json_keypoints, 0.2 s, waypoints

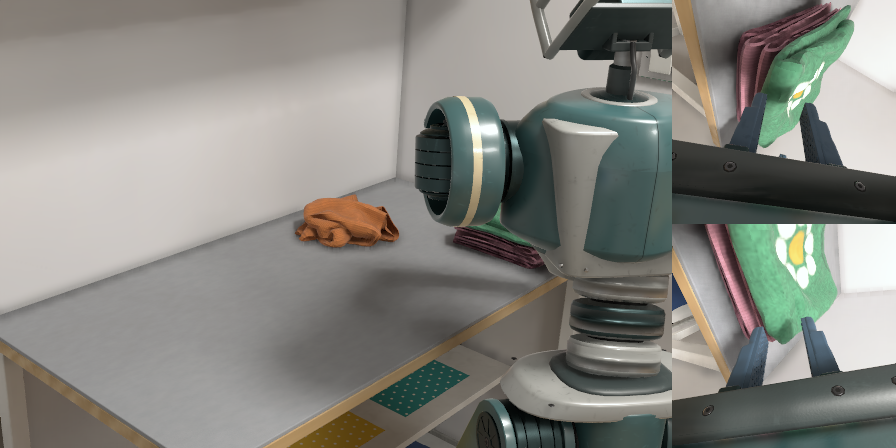R 527 -227 878, 62 60 -50, 38 32 87, 34. L 450 -132 877, 86 22 -47, 39 33 86, 34. Base. Camera -1138 597 1545, 91 -16 -37, -16 -99 4
{"right": {"points": [452.6, -299.1, 937.5, 516.9, -235.4, 854.2, 537.6, -217.9, 901.3]}, "left": {"points": [347.6, -157.8, 932.8, 460.9, -123.0, 900.0, 439.9, -140.9, 853.2]}, "base": [0.0, 0.0, 0.000]}

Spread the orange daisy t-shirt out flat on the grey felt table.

{"right": {"points": [452.3, -298.0, 961.8, 511.3, -238.4, 870.1, 537.8, -216.1, 924.3]}, "left": {"points": [342.1, -151.8, 955.8, 456.6, -116.2, 923.0, 430.0, -138.7, 868.9]}, "base": [-0.1, 0.2, 0.000]}
